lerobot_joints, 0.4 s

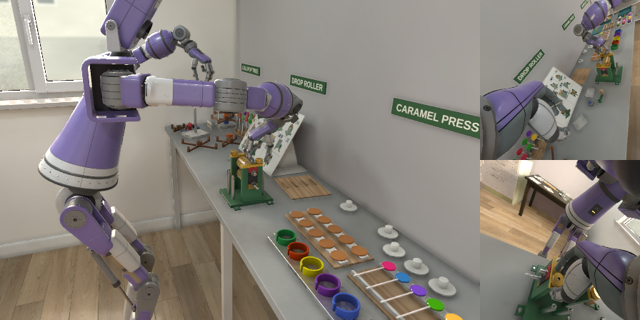R joints 109 27 -102 59 121 -104 -134, 493 -175 176, 0 0 -100, -97 24 0, 34, tips 15 22 124, 24 71 125, 6 71 125, -10 40 66. L joints 129 85 -81 106 109 -80 -16, 420 352 394, 0 0 -100, -77 64 0, 34, tips 15 -22 124, 24 -71 125, 6 -71 125, -10 -40 66. Torso joints 474. Base. Camera 42 -1222 592, 32 88 -35, 94 -34 1
{"right_j1.pos": 108.7, "right_j2.pos": 26.9, "right_j3.pos": -101.7, "right_j4.pos": 58.5, "right_j5.pos": 121.5, "right_j6.pos": -104.4, "right_j7.pos": -134.0, "right_grip.pos": 36, "right_thumb_x.pos": 15.0, "right_thumb_y.pos": 21.9, "right_thumb_z.pos": 124.1, "right_index_x.pos": 24.2, "right_index_y.pos": 71.4, "right_index_z.pos": 125.3, "right_middle_x.pos": 6.1, "right_middle_y.pos": 71.3, "right_middle_z.pos": 125.3, "right_ring_x.pos": -10.0, "right_ring_y.pos": 40.4, "right_ring_z.pos": 65.8, "left_j1.pos": 128.5, "left_j2.pos": 85.5, "left_j3.pos": -81.2, "left_j4.pos": 105.8, "left_j5.pos": 109.5, "left_j6.pos": -79.7, "left_j7.pos": -15.6, "left_grip.pos": 35, "left_thumb_x.pos": 15.4, "left_thumb_y.pos": -22.2, "left_thumb_z.pos": 124.0, "left_index_x.pos": 23.7, "left_index_y.pos": -70.8, "left_index_z.pos": 125.2, "left_middle_x.pos": 6.3, "left_middle_y.pos": -70.8, "left_middle_z.pos": 124.8, "left_ring_x.pos": -10.0, "left_ring_y.pos": -40.1, "left_ring_z.pos": 65.9, "t1.pos": 473.9, "forward.pos": 0.0, "left.pos": 0.0, "turn_left.pos": 0.0}

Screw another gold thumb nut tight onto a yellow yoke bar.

{"right_j1.pos": 108.6, "right_j2.pos": 27.2, "right_j3.pos": -101.7, "right_j4.pos": 58.8, "right_j5.pos": 121.6, "right_j6.pos": -103.8, "right_j7.pos": -132.8, "right_grip.pos": 24, "right_thumb_x.pos": 15.0, "right_thumb_y.pos": 29.9, "right_thumb_z.pos": 124.1, "right_index_x.pos": 24.2, "right_index_y.pos": 66.4, "right_index_z.pos": 125.3, "right_middle_x.pos": 6.1, "right_middle_y.pos": 66.3, "right_middle_z.pos": 125.3, "right_ring_x.pos": -10.0, "right_ring_y.pos": 40.3, "right_ring_z.pos": 65.3, "left_j1.pos": 128.5, "left_j2.pos": 85.5, "left_j3.pos": -81.2, "left_j4.pos": 105.8, "left_j5.pos": 109.5, "left_j6.pos": -79.6, "left_j7.pos": -15.6, "left_grip.pos": 35, "left_thumb_x.pos": 15.3, "left_thumb_y.pos": -22.3, "left_thumb_z.pos": 124.0, "left_index_x.pos": 23.7, "left_index_y.pos": -71.0, "left_index_z.pos": 125.1, "left_middle_x.pos": 5.8, "left_middle_y.pos": -71.4, "left_middle_z.pos": 124.8, "left_ring_x.pos": -9.9, "left_ring_y.pos": -40.2, "left_ring_z.pos": 65.1, "t1.pos": 473.9, "forward.pos": 0.0, "left.pos": -0.2, "turn_left.pos": 0.0}
